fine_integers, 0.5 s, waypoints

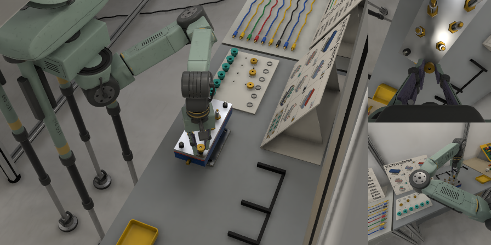R 613 -24 968, 0 0 -100, 76 65 0, 23. Base. Camera 1073 -721 2029, -39 53 -75, 85 52 -8
61346,-2409,96814,13218,28472,-46,2301,0,0,0

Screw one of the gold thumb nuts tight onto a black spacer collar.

61370,-2520,96805,26115,17454,-50,932,-8,11,-1
